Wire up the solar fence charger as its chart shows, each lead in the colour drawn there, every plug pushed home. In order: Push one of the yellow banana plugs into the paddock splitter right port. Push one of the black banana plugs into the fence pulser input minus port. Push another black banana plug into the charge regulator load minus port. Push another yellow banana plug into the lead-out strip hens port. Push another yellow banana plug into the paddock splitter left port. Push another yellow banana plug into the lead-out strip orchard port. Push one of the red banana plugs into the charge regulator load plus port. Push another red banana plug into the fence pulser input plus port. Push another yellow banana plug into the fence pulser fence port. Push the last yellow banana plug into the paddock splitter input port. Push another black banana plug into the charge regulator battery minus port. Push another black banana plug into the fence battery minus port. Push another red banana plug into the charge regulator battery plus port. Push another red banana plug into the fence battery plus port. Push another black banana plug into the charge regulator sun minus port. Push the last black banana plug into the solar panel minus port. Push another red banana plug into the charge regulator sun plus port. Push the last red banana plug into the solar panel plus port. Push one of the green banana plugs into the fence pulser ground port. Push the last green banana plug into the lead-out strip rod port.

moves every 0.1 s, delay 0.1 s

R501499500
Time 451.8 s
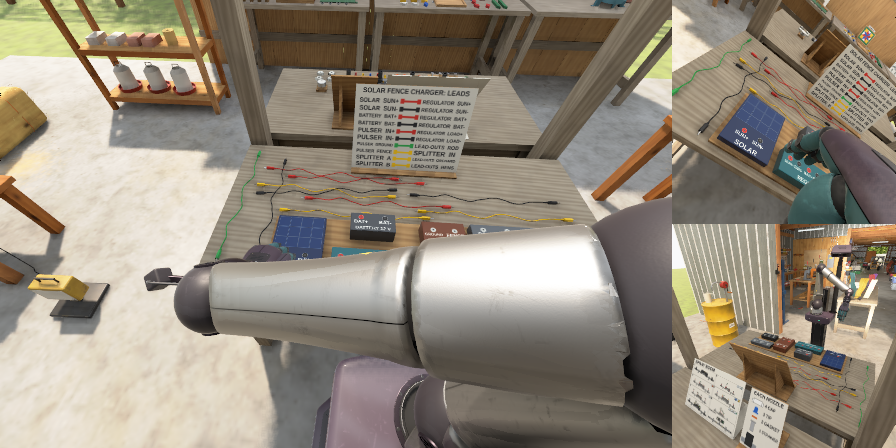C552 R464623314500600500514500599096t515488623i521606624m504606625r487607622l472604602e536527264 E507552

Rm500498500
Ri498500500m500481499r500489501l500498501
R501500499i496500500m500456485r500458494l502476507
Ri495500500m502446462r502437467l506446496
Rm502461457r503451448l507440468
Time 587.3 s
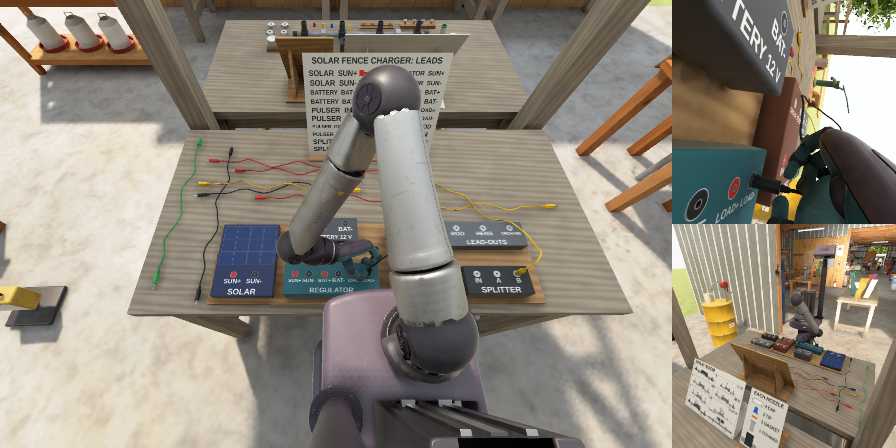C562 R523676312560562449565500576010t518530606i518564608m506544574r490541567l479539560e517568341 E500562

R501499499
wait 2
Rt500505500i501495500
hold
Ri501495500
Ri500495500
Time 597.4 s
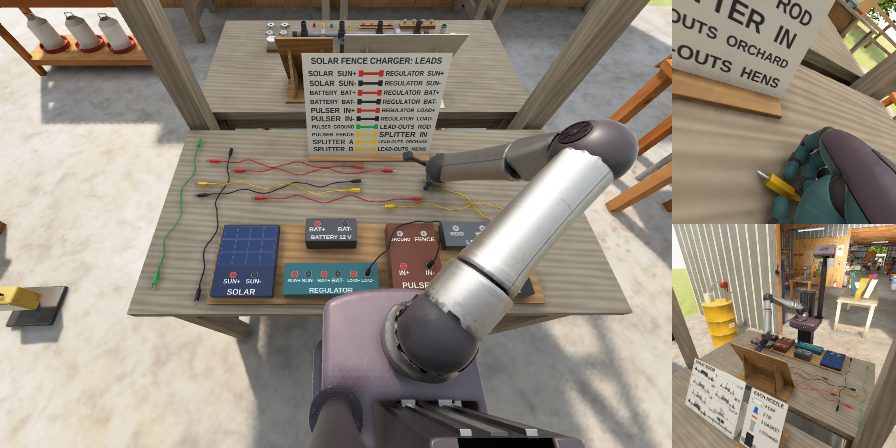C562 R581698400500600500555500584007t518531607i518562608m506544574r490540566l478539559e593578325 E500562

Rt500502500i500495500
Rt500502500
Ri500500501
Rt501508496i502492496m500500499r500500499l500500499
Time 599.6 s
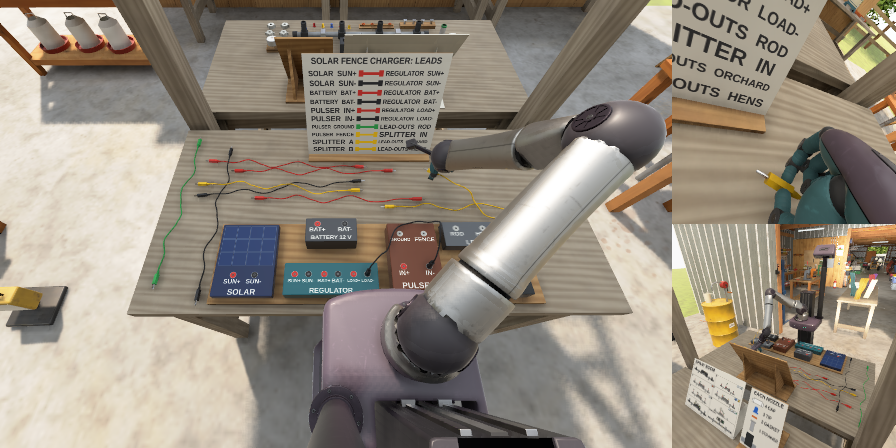C562 R582686399500600500555500584000t518536606i519557608m507545563r490543556l478542551e590567320 E500562

R523482459492499488500
R530477447488499481500
R534474440483498473500e476465487
R535474437479498467500e472471495
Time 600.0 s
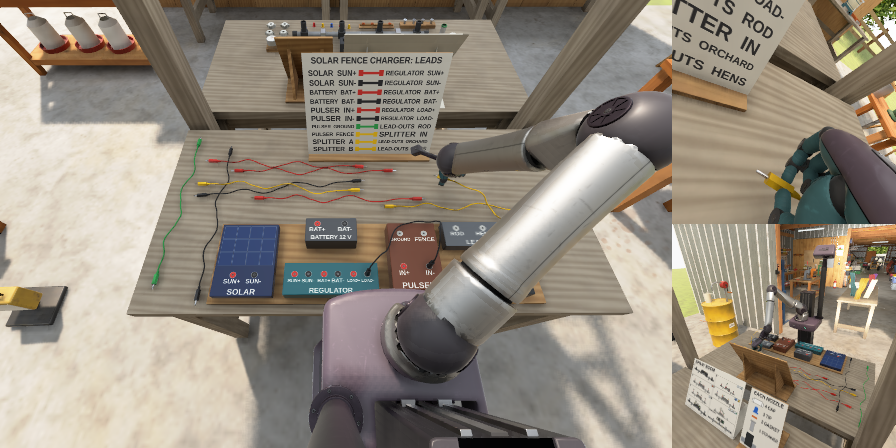C562 R590680385516598490554499584000t518536606i519557608m507545563r490543556l478542551e585556314 E500562

R535474437477498463500e471479502
R535475436478498464500e474485503
R537474435480498468500e481487499
R536481438485499474500e491492497
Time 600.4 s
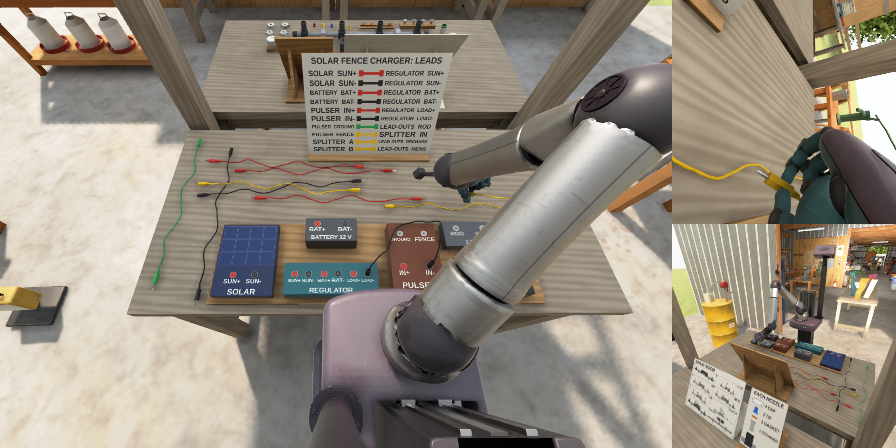C562 R604671363553579469551500586000t518536606i519557608m507545563r490543556l478542551e576550314 E500562

R532493446490500482500i505477481
R523506461494500490500
R513515478497500495500
R506515490
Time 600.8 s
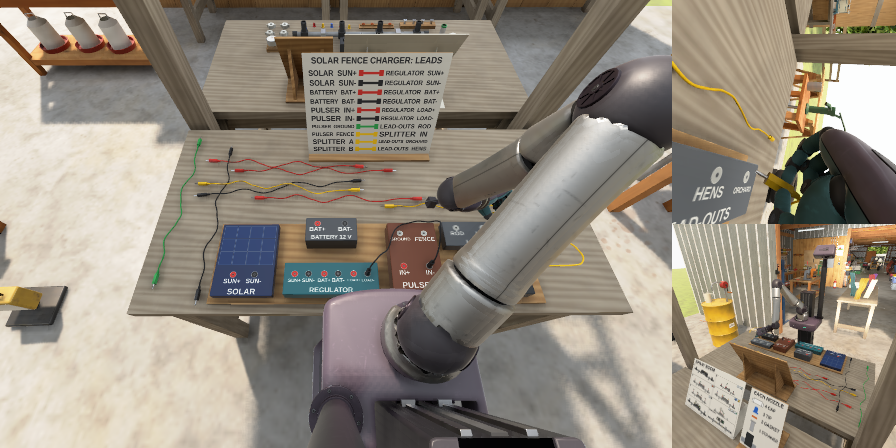C562 R614668346567563461550500586000t518536606i519557608m507545563r490543556l478542551e577550314 E500562

R501510496499500499500
hold
hold
hold
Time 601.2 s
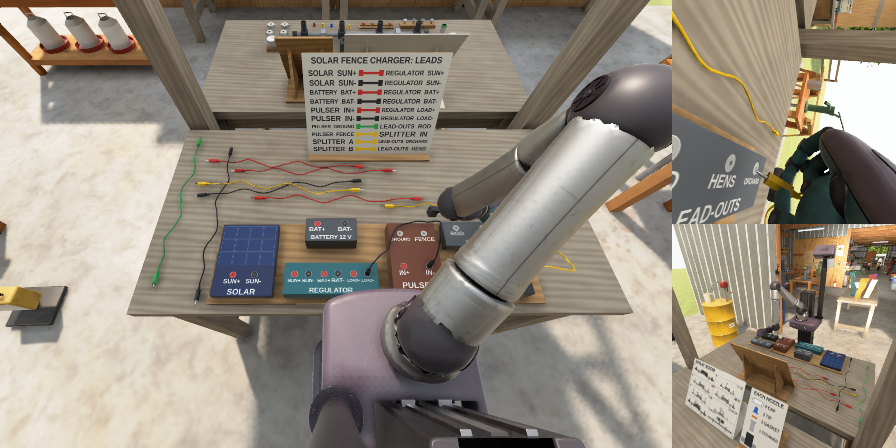C562 R615671345568561460550500586000t518536606i519557608m507545563r490543556l478542551e578553316 E500562

hold
hold
hold
Rt502521487
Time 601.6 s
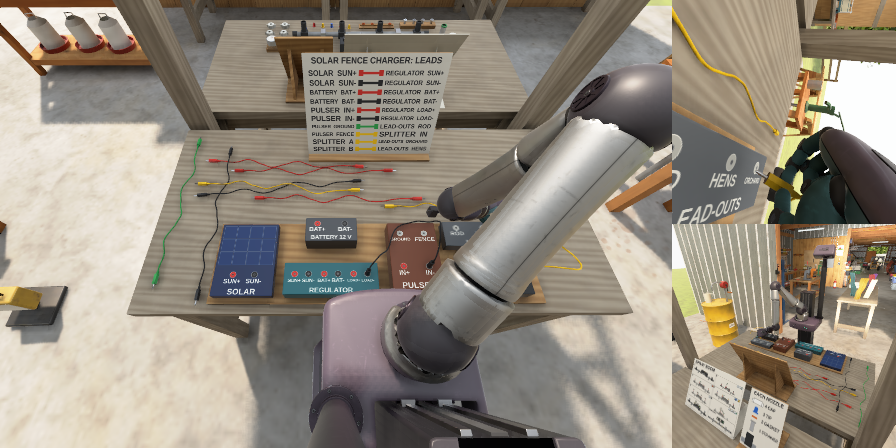C562 R615671345568561460550500586000t518536606i519557608m507545563r490543556l478542551e578553316 E500562

hold
R500500500
R503505500
R505511501
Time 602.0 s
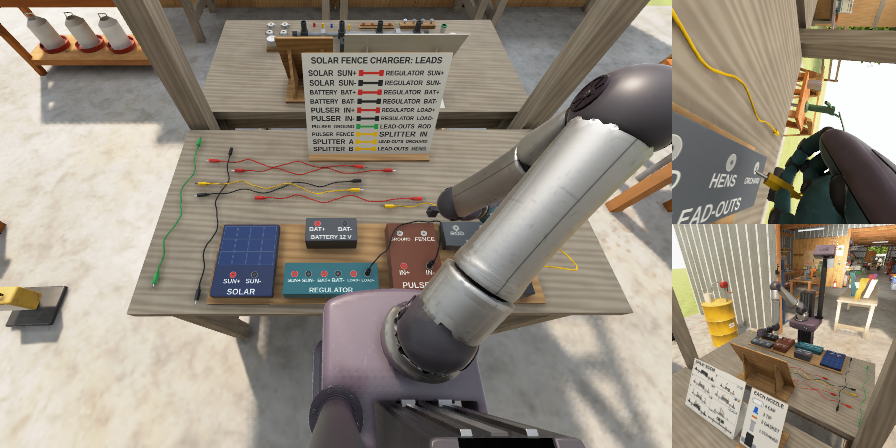C562 R615671345568561460550500586000t518536606i519557608m507545563r490543556l478542551e579553316 E500562

R505516501
R504516500
R502514499
R501510499
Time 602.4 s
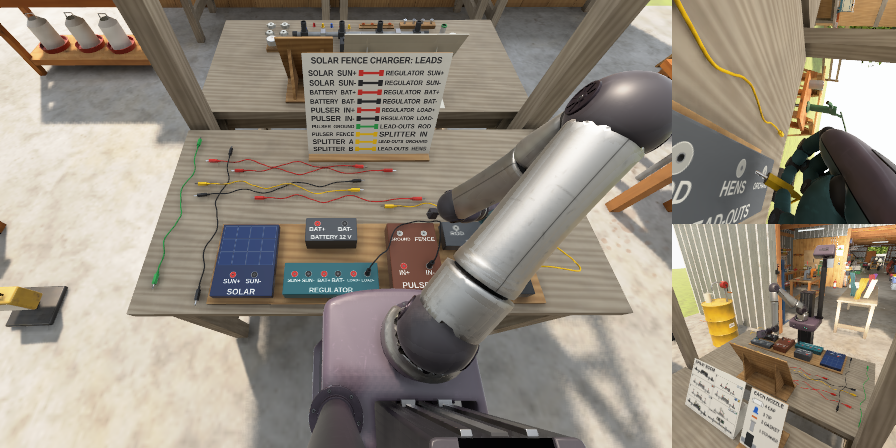C562 R617677345568561460550500586000t518536606i519557608m507545563r490543556l478542551e581558319 E500562

R500506499
R500503499
R499502499
hold
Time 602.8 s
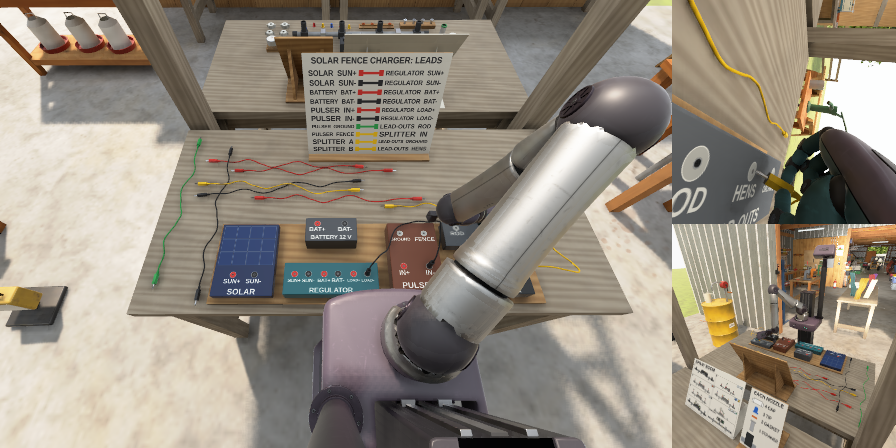C562 R617679345568561460550500586000t518536606i519557608m507545563r490543556l478542551e582559321 E500562

hold
R497501499
R496501498
R494501498e502502500
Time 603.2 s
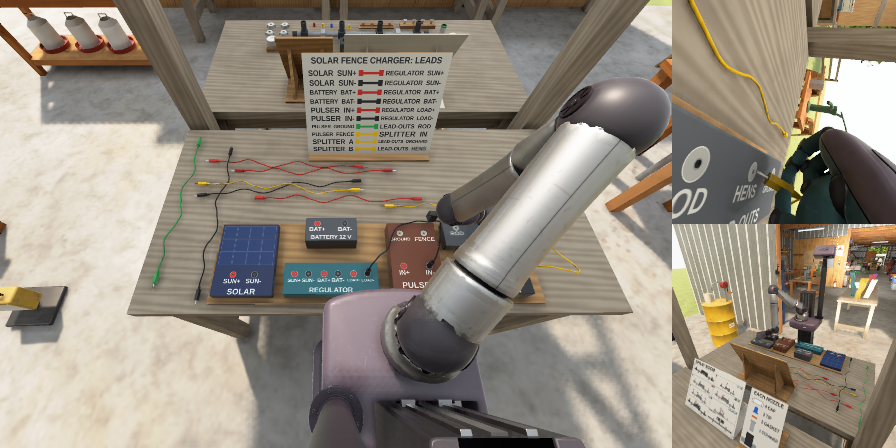C562 R617679346568561460551500586000t518536606i519557608m507545563r490543556l478542551e581559321 E500562

R493501498
R493501498
R493501498
R492500500
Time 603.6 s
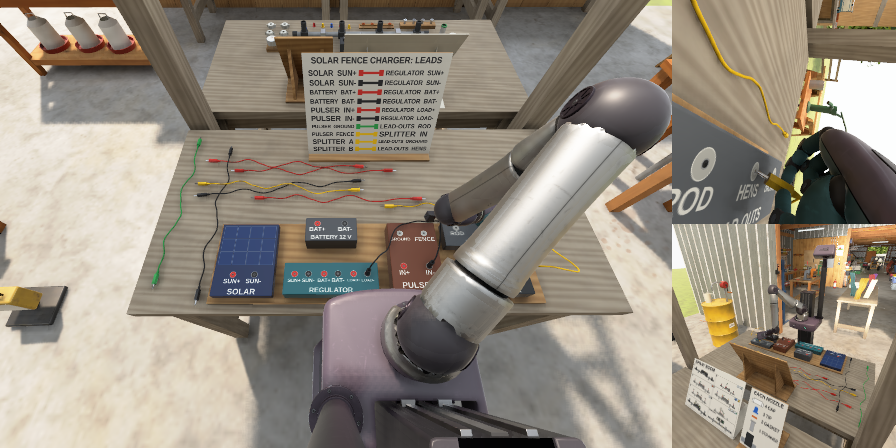C562 R615679345568562460550500586000t518536606i519557608m507545563r490543556l478542551e582560321 E500562

R491500502
R490500504
R491501505
R491502506
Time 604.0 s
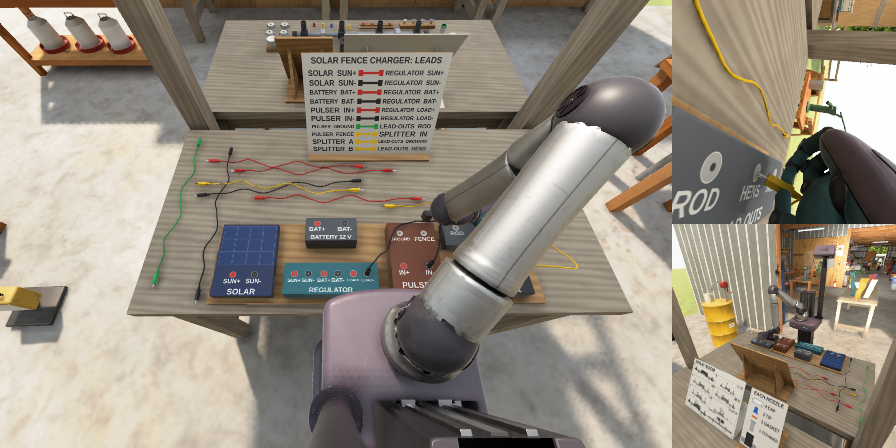C562 R613678346568561460551500586000t517536606i519557608m507545563r490543556l478542551e580560322 E500562

R490503506
Rt505521487i506477480
hold
hold
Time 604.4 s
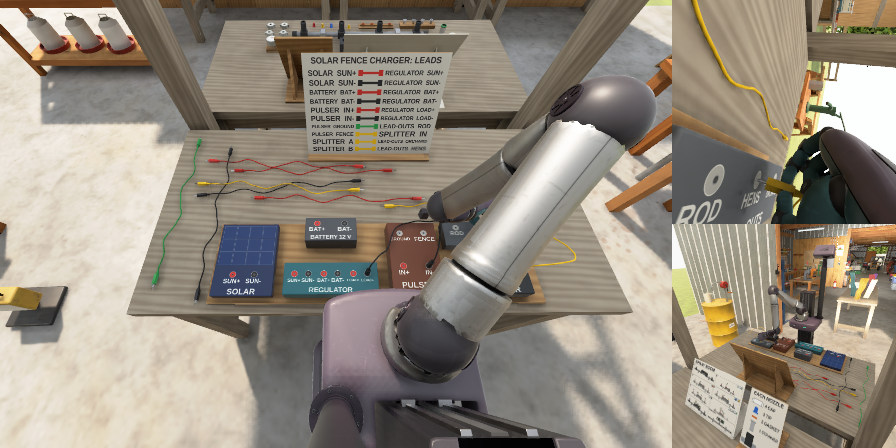C562 R611679348569561460551500586000t515535607i518557608m507545563r490543556l478542551e580561323 E500562

hold
Rt507522485
hold
hold
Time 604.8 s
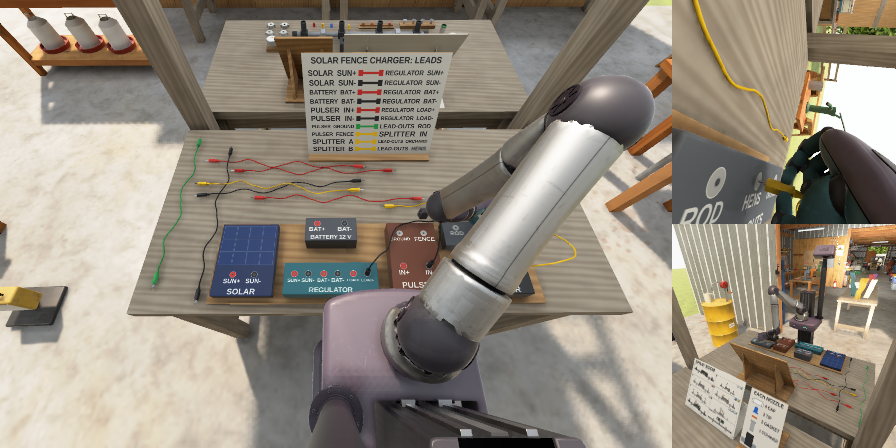C562 R611679348569561460551500586001t515535607i518557608m507545563r490543556l478542551e579561323 E500562

hold
hold
R494501501
R493502502
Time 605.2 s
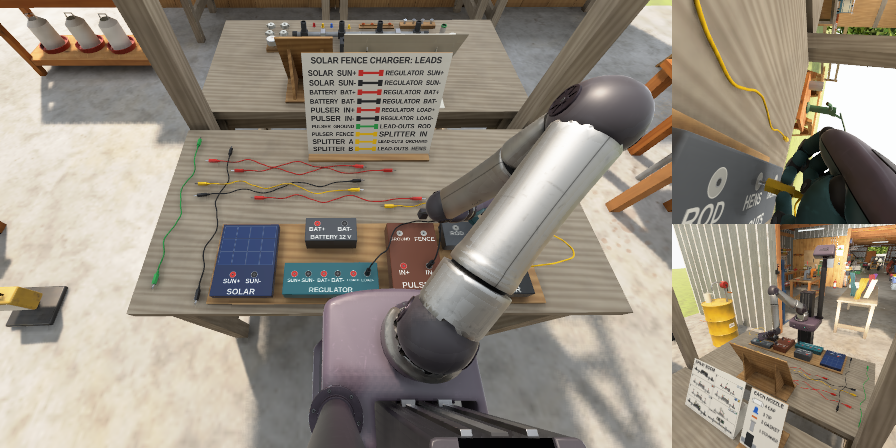C562 R611679348569561460551500586001t516535607i518557608m507545563r490543556l478542551e579561323 E500562

R494503501
R497504500
R499505498
R500507498t507524484i506478482
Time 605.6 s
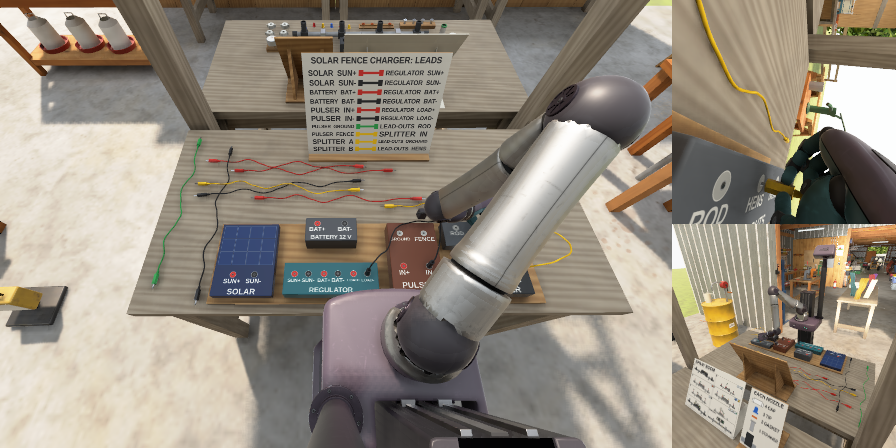C562 R611680348569561460550500586001t516534608i519556607m507545563r490543556l478542551e580561324 E500562

R499507498
R499508498
R499508498
R499507498
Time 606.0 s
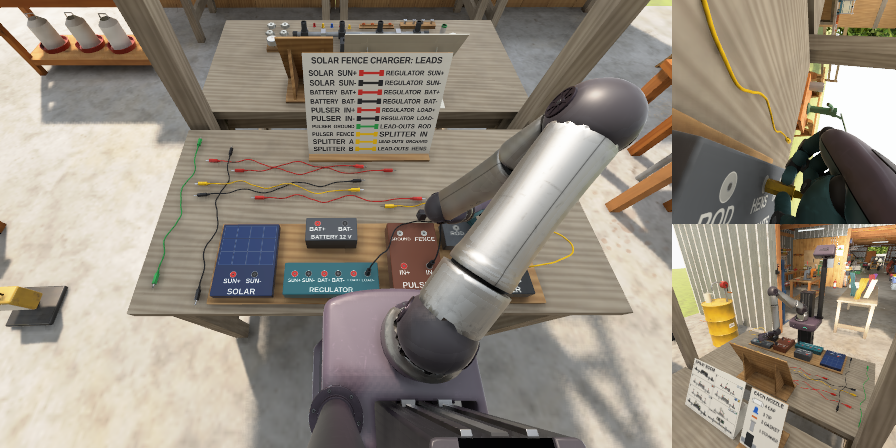C562 R611681348568561460550500586001t516534607i519556607m507545563r490543556l478542551e580563325 E500562

hold
Rt505524482i505479484
hold
hold
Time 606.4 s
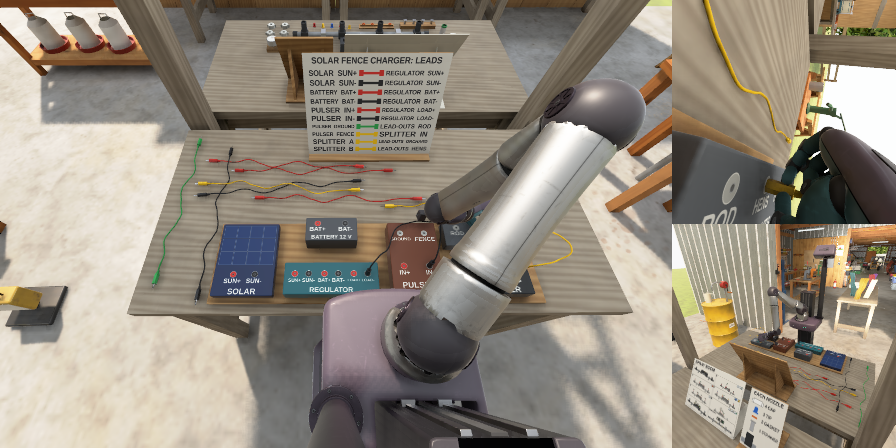C562 R611681348569561460550500586002t516534607i519557607m507545563r490543556l478542551e580563325 E500562

hold
R500504498t504519488i504483489
R500503498t501507497i501494497
R501501497t500499500i500501500
R501500497t500497500i499503500
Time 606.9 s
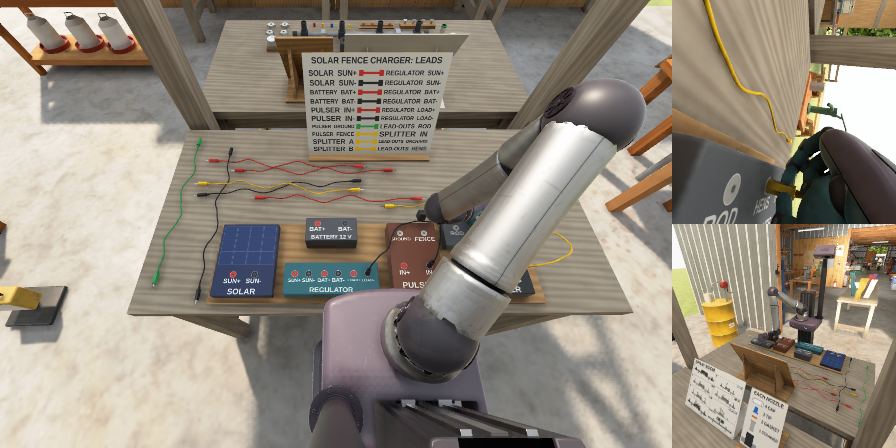C562 R611682348568561460550500586002t515534607i519557607m507545563r490543556l478542551e580563325 E500562

R502498497t501494500i500505500
Rt501491500i499510500m500499505r500500503l500498504
Rt502495500i499509500m500499506r500499504l500499503
Ri499504501m500500506r500498508l501498506
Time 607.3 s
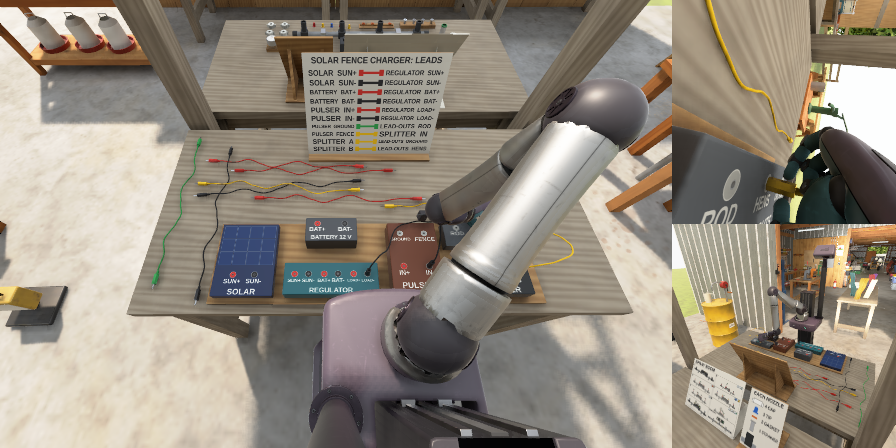C562 R611681347568561460550500586015t516526607i518567607m507544567r490542558l478540553e580562324 E500562

Rt501501500m500500506r500499506l501500503
Rm500500505r500500506l500500503
Rm500500502r500500506l500500502
Rm499500503r500499506
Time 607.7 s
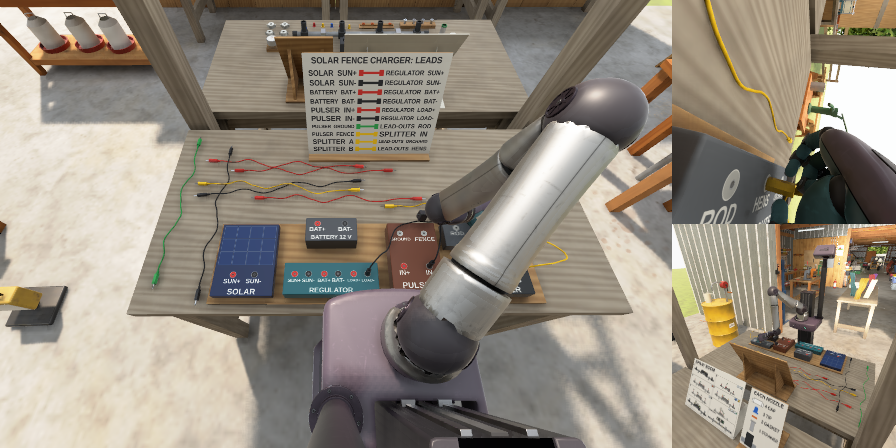C562 R611681348568561460550500586014t517527607i517567608m507544572r490541566l478540558e580562324 E500562

hold
Rm500500503l501500501
Rm500500503
Rr500500501
